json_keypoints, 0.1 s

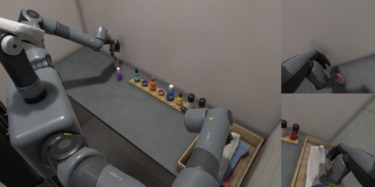R 567 -259 207, -1 -2 -100, 99 -11 -1, 58, tips 17 9 124, 27 84 125, 6 84 125, -16 84 121. L 494 576 133, -1 1 -100, -73 -68 0, 41, tips 17 -18 124, 26 -75 125, 6 -76 125, -15 -75 121. Base. Camera 150 -534 933, 29 63 -72, 89 -46 -4
{"right": {"points": [568.5, -257.0, 326.7, 528.7, -255.1, 206.9, 606.1, -263.7, 206.4], "thumb": [16.7, 9.4, 124.1], "index": [26.9, 83.5, 125.0], "middle": [5.6, 83.9, 124.8], "ring": [-15.9, 83.9, 121.3]}, "left": {"points": [494.8, 575.2, 253.0, 472.0, 555.5, 132.9, 516.3, 596.9, 133.0], "thumb": [16.6, -18.3, 123.8], "index": [26.1, -75.3, 124.6], "middle": [5.6, -75.8, 124.8], "ring": [-15.1, -75.4, 120.5]}, "base": [0.0, 0.0, 0.000]}

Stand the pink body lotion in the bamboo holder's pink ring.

{"right": {"points": [568.5, -256.9, 326.7, 528.6, -255.0, 207.0, 606.1, -263.6, 206.5], "thumb": [16.8, 9.9, 124.1], "index": [26.9, 83.4, 125.0], "middle": [5.6, 83.7, 124.8], "ring": [-15.9, 83.8, 121.3]}, "left": {"points": [493.8, 576.0, 250.8, 471.0, 556.3, 130.8, 515.1, 597.6, 130.9], "thumb": [16.7, -18.4, 123.8], "index": [26.7, -75.3, 124.6], "middle": [5.6, -75.1, 124.8], "ring": [-15.1, -74.9, 120.5]}}
